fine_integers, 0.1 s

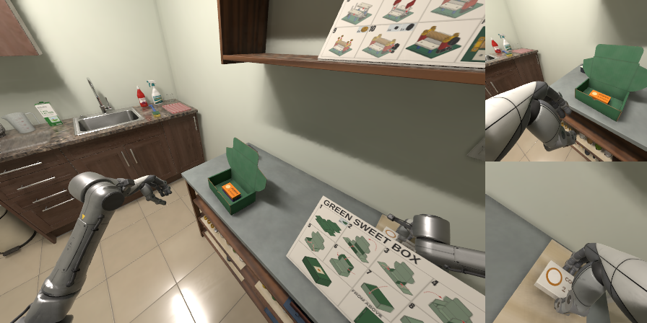R 490 -680 40, 0 0 -100, 59 -81 0, 52, tips 13 15 134, 25 84 135, 7 84 135, -11 84 131. L 584 289 228, 3 -50 -86, -100 -6 0, 34, tips 14 -25 134, 24 -75 136, 7 -75 135, -12 -77 132. Base. Camera 142 -4 716, 81 -2 -59, -3 -100 0
48978,-68009,4016,-29848,-9728,-44,5229,1283,1546,13387,2458,8387,13537,651,8403,13528,-1139,8418,13149,58391,28901,22808,19862,-18728,5358,3372,1446,-2540,13375,2447,-7520,13551,654,-7543,13500,-1167,-7670,13152,0,0,0

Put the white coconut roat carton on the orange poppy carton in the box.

48972,-68012,4873,-29842,-9714,-40,3774,1292,2792,13274,2406,7742,13465,651,8113,13427,-1135,8228,13122,58368,28930,22808,19856,-18721,5368,3362,1493,-2529,13376,2448,-7603,13524,657,-7537,13503,-1170,-7664,13155,-3,-19,0
